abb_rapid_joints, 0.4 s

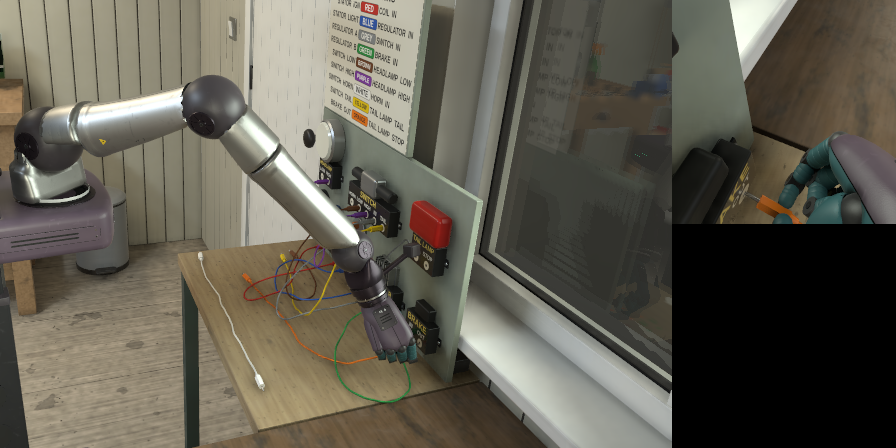R joints 51 72 22 69 112 -22 -62, 601 -402 41, 46 26 -85, -7 -94 -32, 0, tips 16 35 107, 19 54 109, 7 44 66, -10 42 59, -22 41 53. Torso joints 755. Base. Camera -85 -1220 742, 49 78 -39, 86 -50 7
MoveAbsJ [50.9,71.9,22.2,69.4,112.1,-22.0,-62.0], vmax, fine, tool0;
g_MoveTo 0.0;
Set_thumb [16.2,34.8,107.5];
Set_index [18.5,54.4,109.3];
Set_middle [6.5,44.4,65.9];
Set_ring [-9.8,41.9,58.6];
Set_little [-21.7,40.6,53.4];
Set_torso [754.9];
Set_base [0.0,0.0,0.0];

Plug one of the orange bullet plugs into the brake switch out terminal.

MoveAbsJ [50.9,72.4,22.6,68.6,112.3,-22.5,-62.5], vmax, fine, tool0;
Set_thumb [17.7,40.7,105.2];
Set_index [19.7,47.9,105.2];
Set_middle [6.5,44.3,65.8];
Set_ring [-9.9,41.9,58.1];
Set_little [-21.4,40.6,53.4];
Set_base [0.1,0.0,0.0];
